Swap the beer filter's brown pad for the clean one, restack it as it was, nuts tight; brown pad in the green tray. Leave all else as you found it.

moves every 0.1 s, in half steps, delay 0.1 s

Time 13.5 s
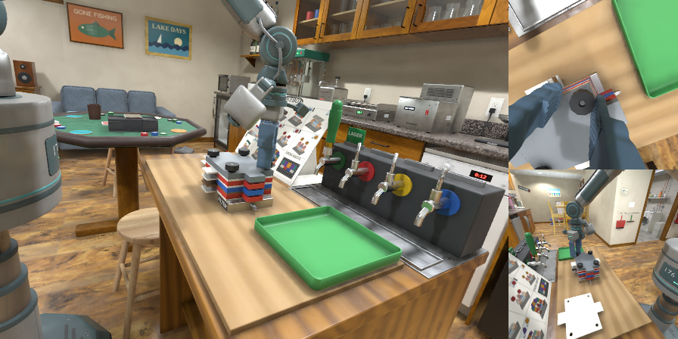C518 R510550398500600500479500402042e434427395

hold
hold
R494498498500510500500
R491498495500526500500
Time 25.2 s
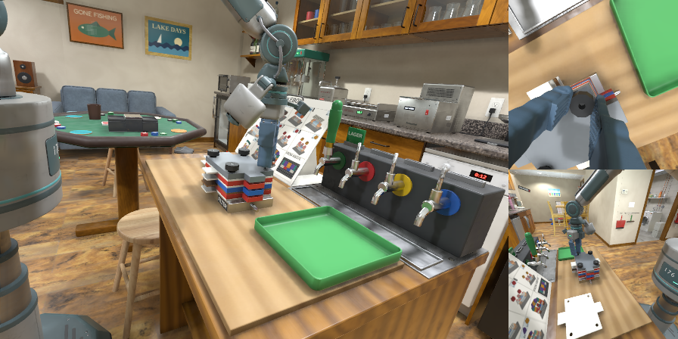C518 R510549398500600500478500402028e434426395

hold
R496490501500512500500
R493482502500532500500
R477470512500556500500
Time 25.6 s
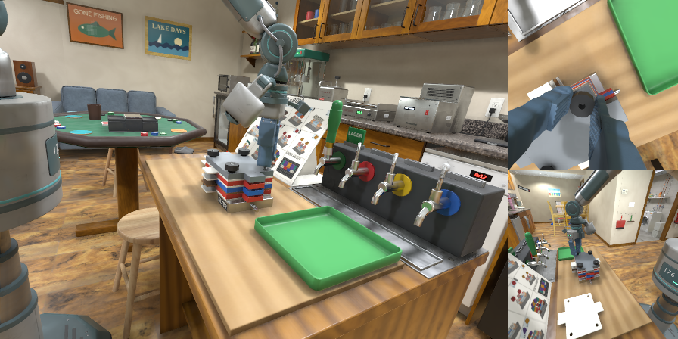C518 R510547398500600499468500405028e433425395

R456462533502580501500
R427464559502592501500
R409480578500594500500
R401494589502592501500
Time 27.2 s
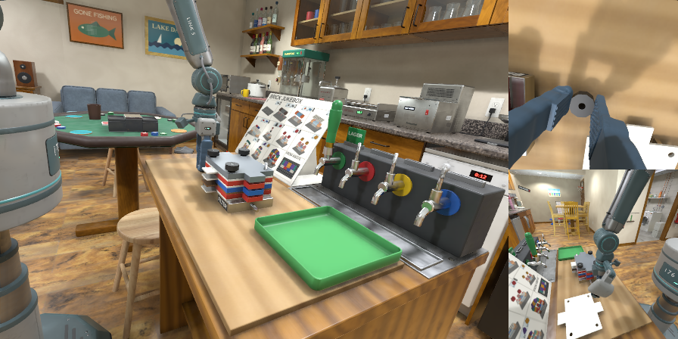C518 R465571443499600500466500594028e423421424

R500506500
R498502499500500500513
hold
hold
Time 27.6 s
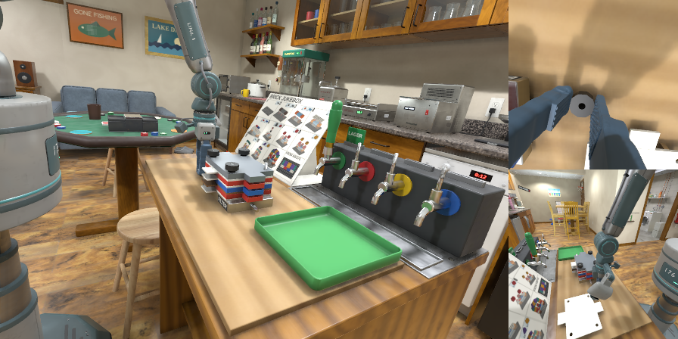C518 R465573443500600500466500594032e425423425

hold
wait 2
R497494503
R496488507
R496474505501504498500
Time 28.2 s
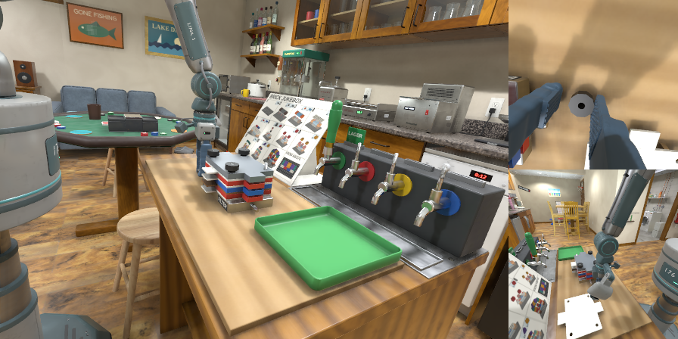C518 R465572443500600500466500594042e424423425

R499460502501516498500
R506440502500548500500
R512424502500580500500
R515418500500598500500
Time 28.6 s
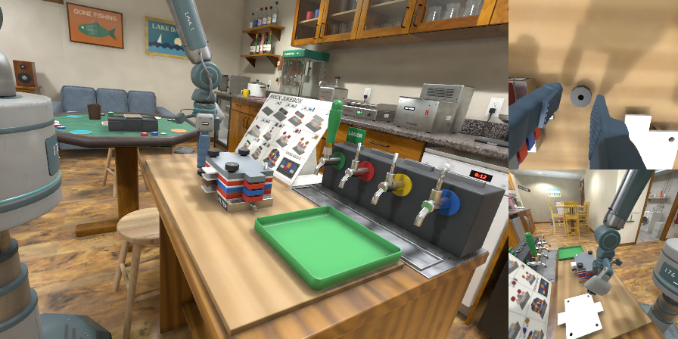C518 R465565444500600500482500598042e421418424

R514422496500604500500
R516428488502606501500
R517436480502606501500
R519452464500606500500
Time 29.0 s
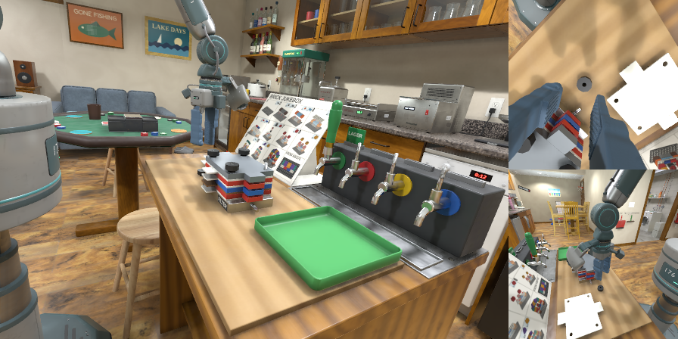C518 R469547442500600500563500578042e413407418

R522468448500606500500
R527482433500606500500
R529494421500606500500
R526502416500606500500
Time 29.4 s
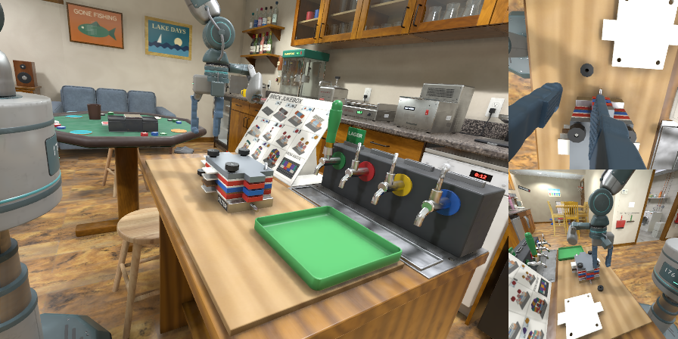C518 R475541430500600500600500510042e414406410

R523504419498602499500
R516502436498582499500
R509500457498556499500
R503498478498530499500
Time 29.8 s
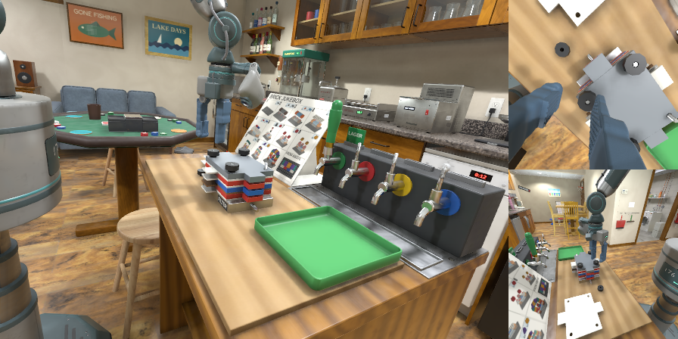C518 R480542415500600500584500445041e417407403

hold
hold
hold
R497512501
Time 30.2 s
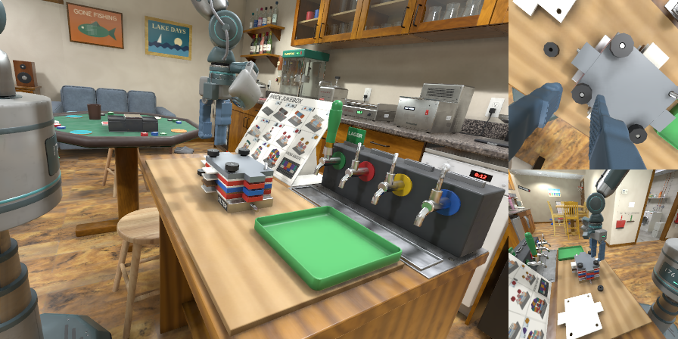C518 R480542413500600500579500439042e417407403

R497526501
R497534501
R497530501
R495520503
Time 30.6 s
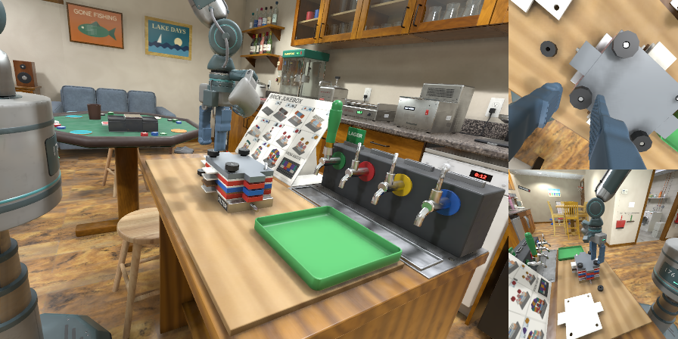C518 R480547413500600500579500439042e419409403

R492510504
hold
hold
hold
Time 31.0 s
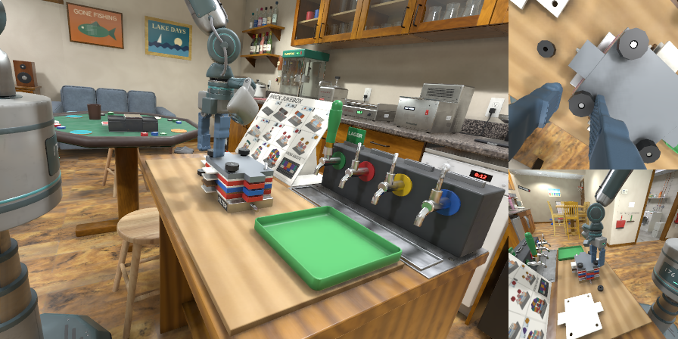C518 R480550414500600500579500439042e421411404

R496498501500500500460
hold
hold
hold
hold
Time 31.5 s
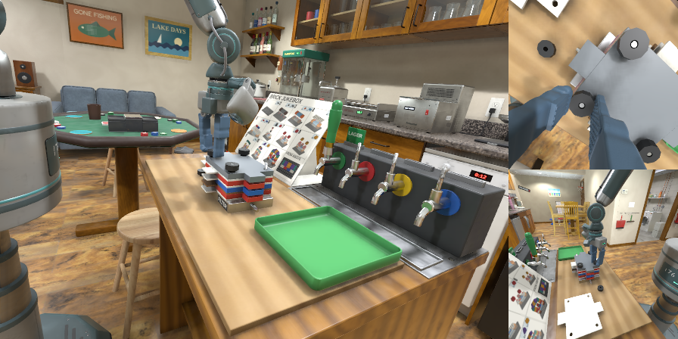C518 R480550414500600499579499439029e421411404

hold
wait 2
R500498506500454500500
R503498511500408500500
R500496515500386500500
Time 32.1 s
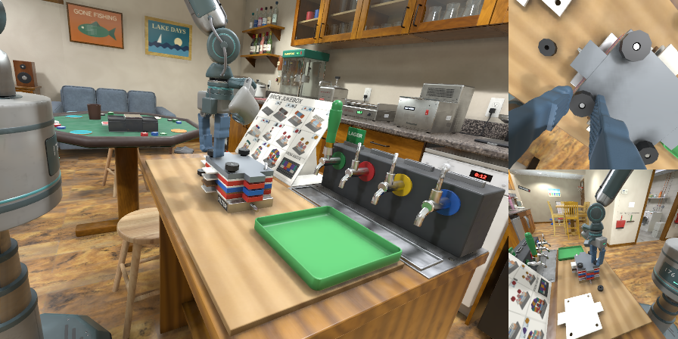C518 R480550414501600499586499449028e421411404

R497496516500382500500
R493496517499380502500
R491496516497380501500
R487496515498380499500
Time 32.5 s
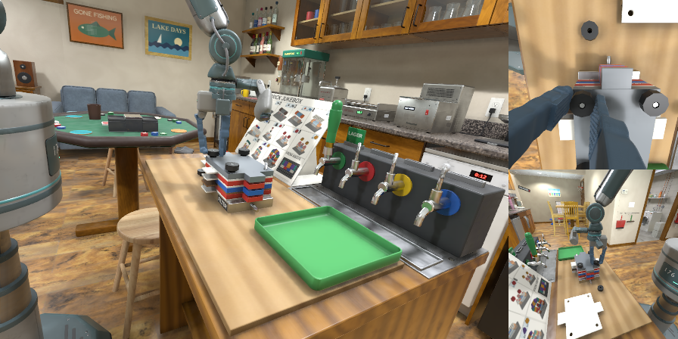C518 R480550417501600500594500533028e421411406

R484496512499380502500
R482498509499380502500
R481498507499380502500
R480498502497380501500
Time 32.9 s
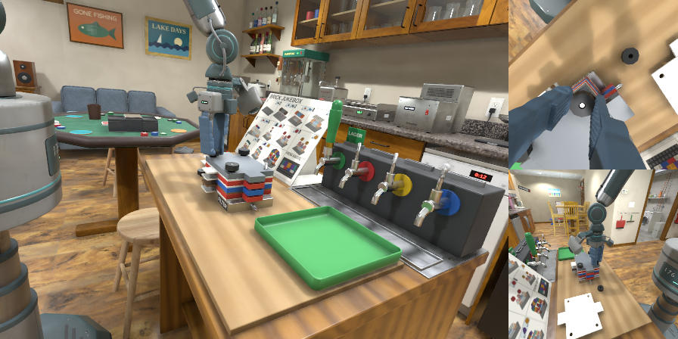C518 R478550419501600500533500595028e420410407

R480498498497380501500
R480498496497382501500
R481498492497382501500
R485498489496380499500
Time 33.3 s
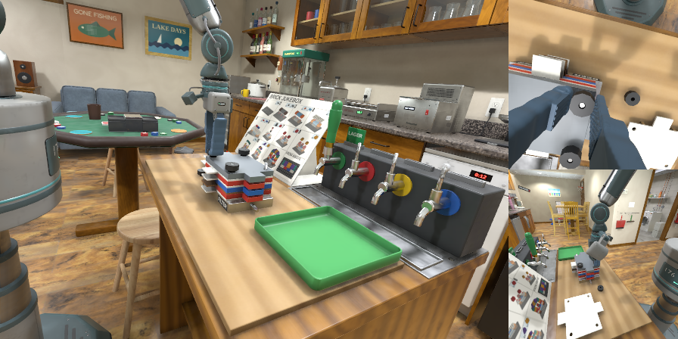C518 R475550419500600501438499578028e418409406

R487498488496380499500
R490498484496380499500
R495498484496380499500
R498496485496380499500
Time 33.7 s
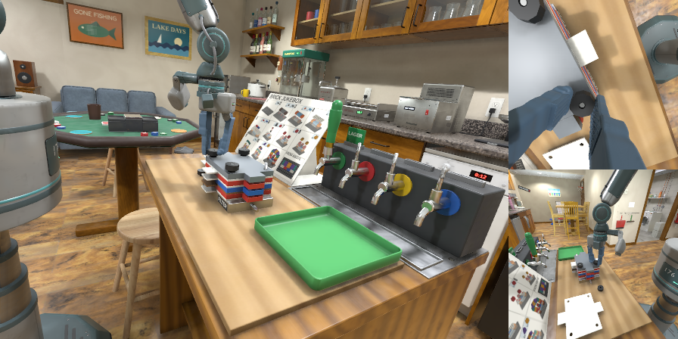C518 R473550417500600501401500511028e418408405

R500496485497380497500
R504496487497380497500
R507496490497380497500
R509496492499386497500
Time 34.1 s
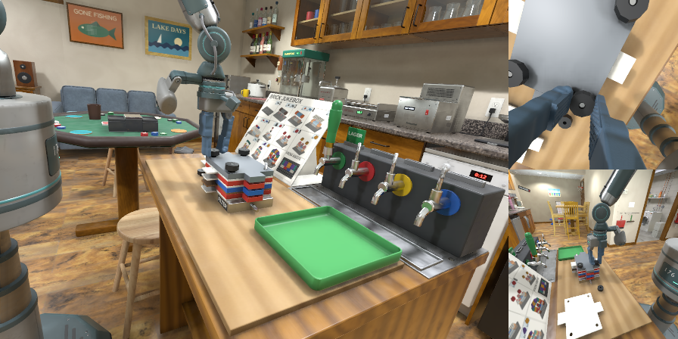C518 R474550414499600500429500429028e419409404

R508496494499398497513
R505496497499438497500
R500496500499478497500
hold
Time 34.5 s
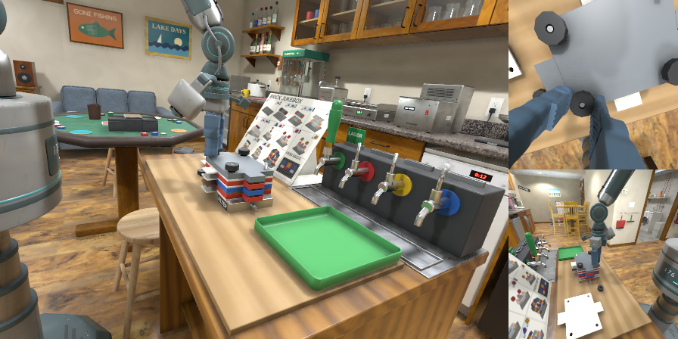C518 R476550412499600500492500400042e419409403

hold
hold
R497498497501510498500
R494500494501526498500
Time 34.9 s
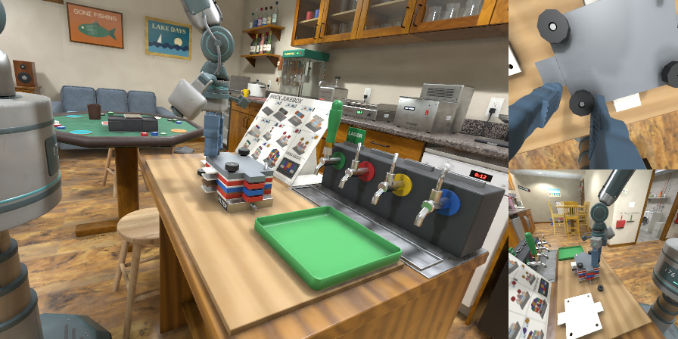C518 R476550412500600499492499400042e419409403

R486500498500564500500
R482498505502600501500
R482496511502616501500
R483496514500620500500
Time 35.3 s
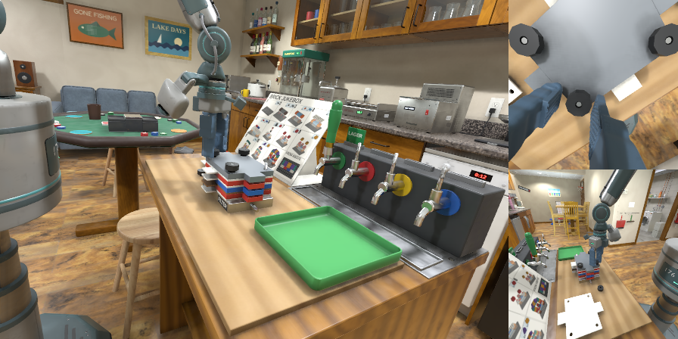C518 R474550412500600500450500413042e419409403

R488498517500622500500
R492498519500620500500
R495498517502620501500
R498498518503620499500
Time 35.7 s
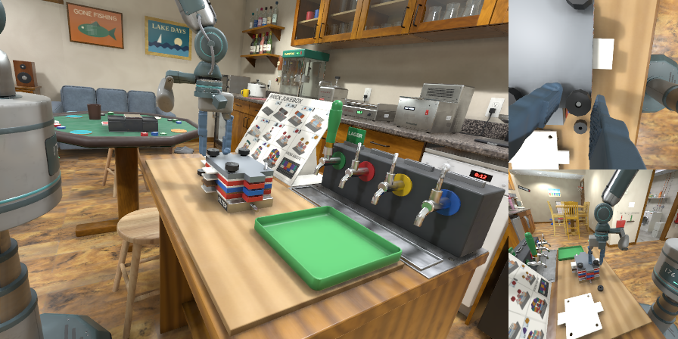C518 R472550415500600499401500485042e418408405

R504498520501620498500
R507498519500620500500
R512498514502620501500
R514496509503620499500
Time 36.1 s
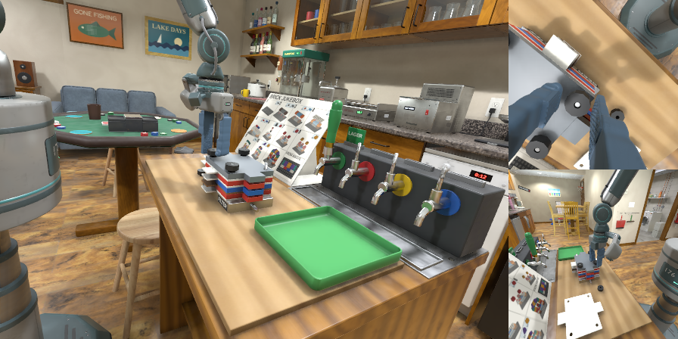C518 R473550419500600499427501568042e418409407

R515496505501620498500
R516496503501620498500
R517498499501620498500
R516498495501620498500
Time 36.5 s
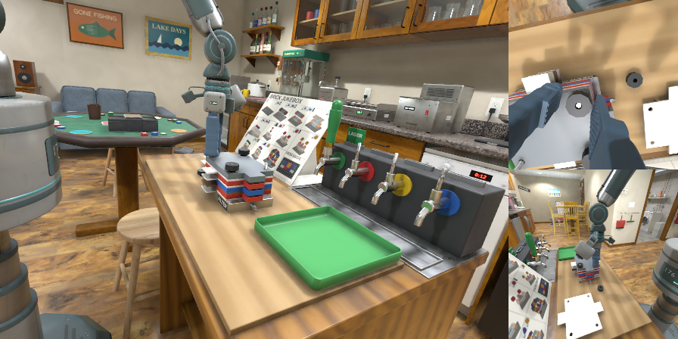C518 R477550421500600500507500600042e420410408

R512498489500620500500
R510496486500620500500
R509496484501620498500
R503498484501614498500
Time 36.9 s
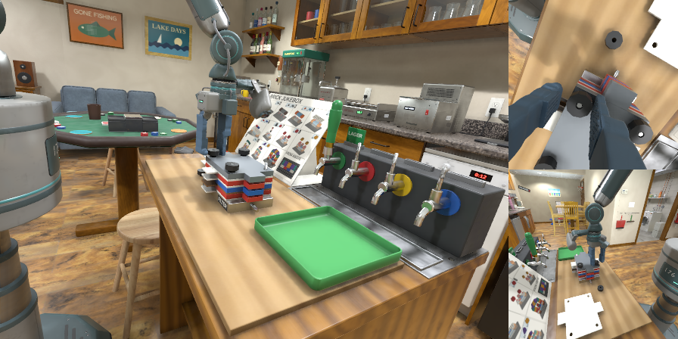C518 R481550418500600500588501547042e421412406

R500498487501590498500
R499498491500558500500
R493496496500528500500
R490496499500508500460
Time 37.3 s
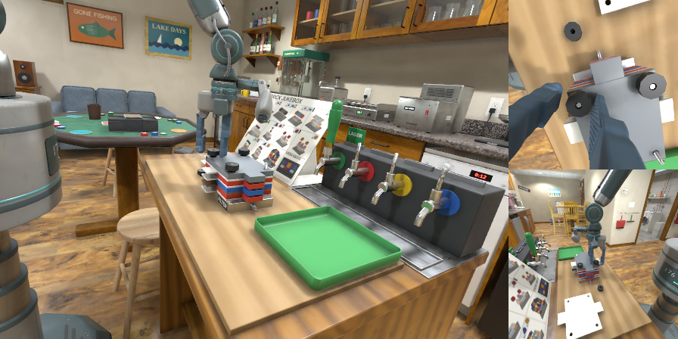C518 R481550416500600500600500493042e422412405

hold
hold
R497498501498500499500
hold
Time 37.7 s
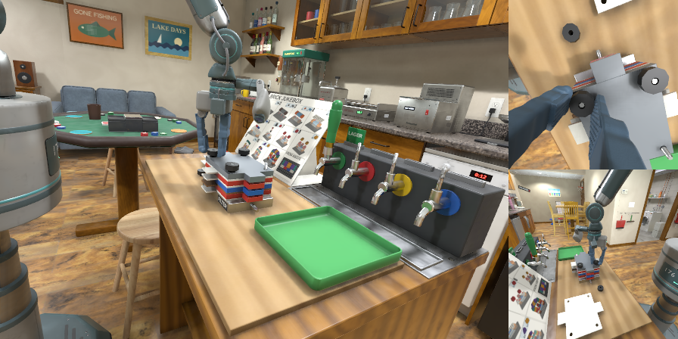C518 R480550415500600500599500489029e421411405

R497498501
R497498503500492500500
R498498508500458500500
R496498511500420500500
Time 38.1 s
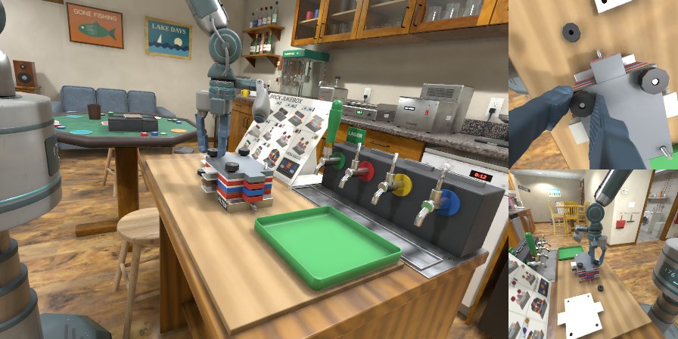C518 R480550416500600500600500491028e421411405

R493498515500396500500
R489498515498384499500
R485498514498380499500
R484498512499378502500
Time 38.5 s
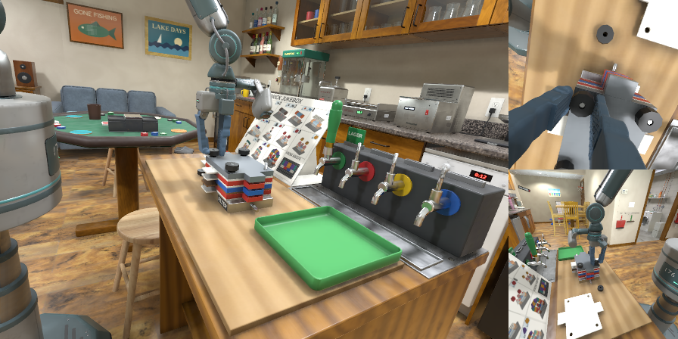C518 R480550418501600500582500558028e421411406

R481498509499378502500
R479498506497380501500
R479498502497380501500
R480498498497380501500
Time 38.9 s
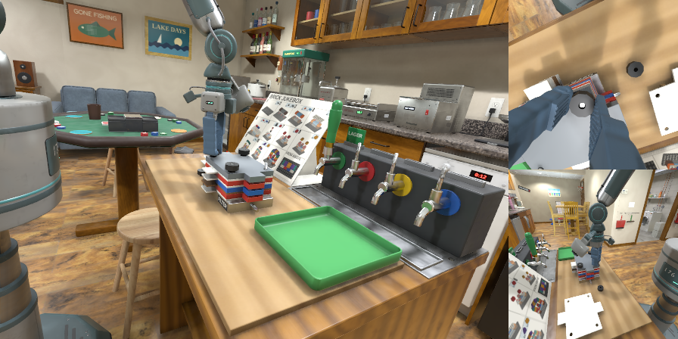C518 R477550420501600500494500600028e419410407

R481498494497378501500
R482498490496378501500
R485498489496380499500
R488498486496380499500
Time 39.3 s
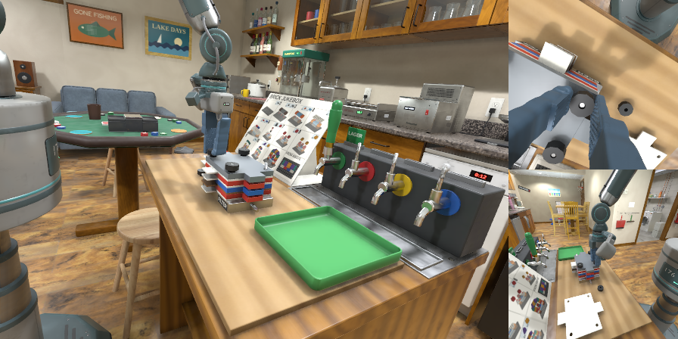C518 R474550419500600501425500566028e418409406

R490498484496378499500
R495498484496378499500
R498498485496380499500
R502498486497380497500
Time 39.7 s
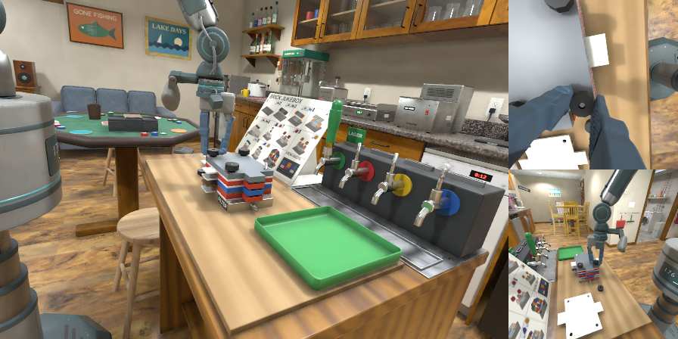C518 R473550416500600501401500483028e418408405

R506498487497378497500
R507498490497380497500
R509498492499392497500
R508498496499410497513
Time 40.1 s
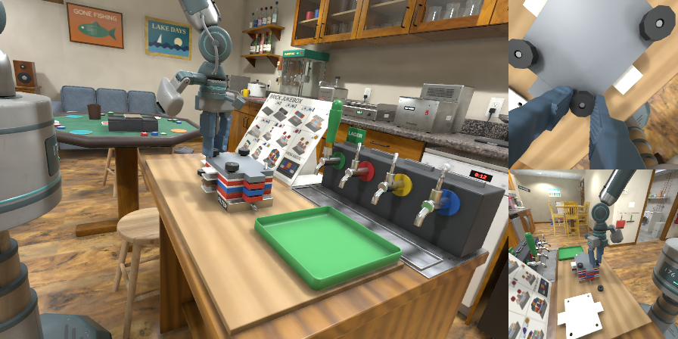C518 R475550413499600500452500412028e419409403

R503498497499448497500
R500498500499482497500
hold
hold
